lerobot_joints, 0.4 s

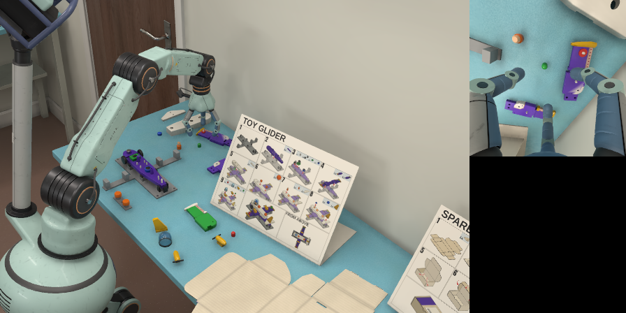R joints -21 35 70 -5 65 30, 546 206 76, -1 0 -100, 99 -14 0, 78, tips 0 -47 147, 40 23 147, -41 24 147. Torso joints 157. Base. Camera -536 -1372 1300, 50 65 -57, 79 -61 0
{"j1.pos": -20.7, "j2.pos": 34.6, "j3.pos": 70.2, "j4.pos": -4.5, "j5.pos": 65.2, "j6.pos": 30.2, "grip.pos": 55, "thumb_x.pos": 0.0, "thumb_y.pos": -47.4, "thumb_z.pos": 146.8, "index_x.pos": 40.5, "index_y.pos": 23.4, "index_z.pos": 147.0, "middle_x.pos": -40.8, "middle_y.pos": 23.8, "middle_z.pos": 146.8, "t1.pos": 157.3, "forward.pos": 0.0, "left.pos": 0.0, "turn_left.pos": 0.0}

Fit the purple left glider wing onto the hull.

{"j1.pos": -19.7, "j2.pos": 45.3, "j3.pos": 53.2, "j4.pos": -3.9, "j5.pos": 70.8, "j6.pos": 61.4, "grip.pos": 55, "thumb_x.pos": 0.0, "thumb_y.pos": -47.4, "thumb_z.pos": 146.7, "index_x.pos": 40.8, "index_y.pos": 23.6, "index_z.pos": 147.1, "middle_x.pos": -41.0, "middle_y.pos": 24.0, "middle_z.pos": 146.9, "t1.pos": 157.3, "forward.pos": 0.0, "left.pos": -0.1, "turn_left.pos": 0.0}
